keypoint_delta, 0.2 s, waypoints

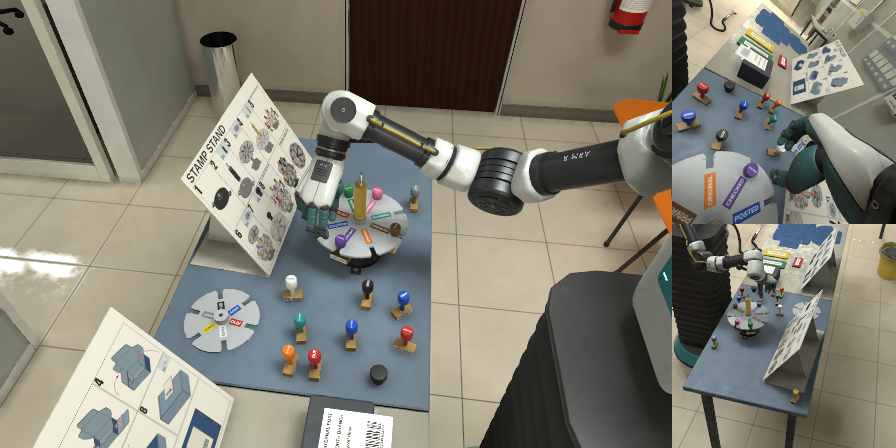R -29 710 707, 0 100 0, -41 0 -91, 35, tips 15 22 124, 24 72 125, 6 72 125, -10 41 66, -22 39 59. Base. Camera 888, -1 71 71, 100 1 0

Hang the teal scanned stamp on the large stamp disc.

R480526444499500505503500494t500500500i500500500m500500500r500500500l500500499 B500500500
